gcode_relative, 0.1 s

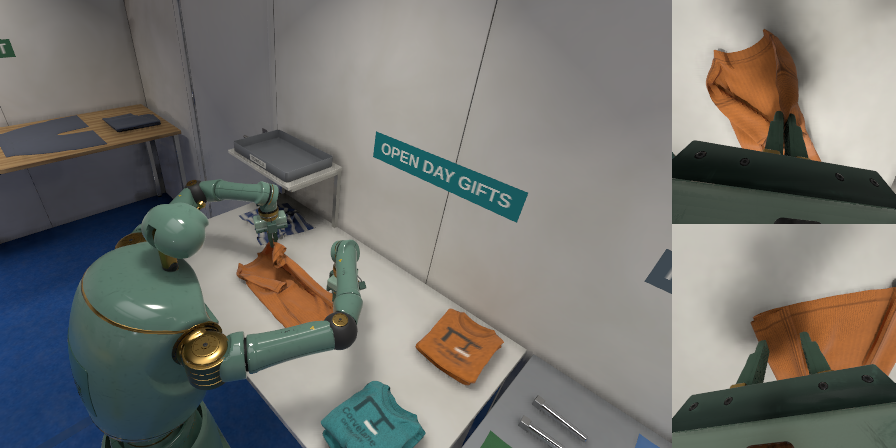R 623 -156 45, -1 0 -100, -98 -20 1, 44. L 556 150 131, 8 -4 -100, 92 -37 9, 4. Base. Camera -35 -826 997, 56 61 -56, 76 -65 5

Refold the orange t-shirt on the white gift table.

T1 G91 G1 X0.1 Y-1.5 Z-3.1
T2 G91 G1 X0.0 Y0.0 Z0.0 A0.0 B0.0 C0.0 S5.4
